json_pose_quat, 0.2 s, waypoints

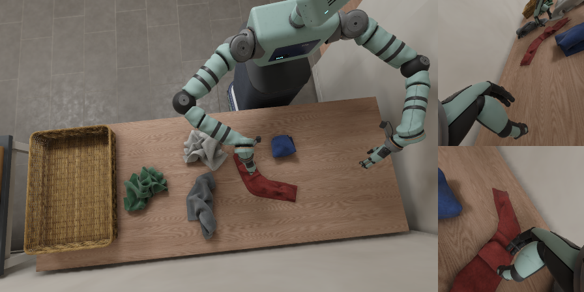R 515 -271 73, -21 -4 -98, 96 18 -21, 31, tips 13 18 104, 18 61 105, 3 62 106. L 608 226 150, 0 0 -100, -64 77 0, 46, tips 13 -10 105, 18 -69 106, 3 -69 106. Base. Camera 620 -420 1186, -19 3 -98, 22 98 -1
{"right": {"position": [0.515, -0.271, 0.073], "rotation": [0.068, -0.633, -0.767, 0.081], "gripper": 0.031, "thumb": [0.013, 0.018, 0.104], "index": [0.018, 0.061, 0.105], "middle": [0.003, 0.062, 0.106]}, "left": {"position": [0.608, 0.226, 0.150], "rotation": [0.000, 0.341, -0.940, 0.000], "gripper": 0.046, "thumb": [0.013, -0.010, 0.105], "index": [0.018, -0.069, 0.106], "middle": [0.003, -0.069, 0.106]}, "base": [0.000, 0.000, 0.000]}

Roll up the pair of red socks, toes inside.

{"right": {"position": [0.497, -0.275, 0.072], "rotation": [0.036, -0.636, -0.770, 0.040], "gripper": 0.034, "thumb": [0.013, 0.016, 0.104], "index": [0.018, 0.062, 0.105], "middle": [0.004, 0.062, 0.106]}, "left": {"position": [0.608, 0.226, 0.151], "thumb": [0.013, -0.010, 0.104], "middle": [0.003, -0.069, 0.105]}}
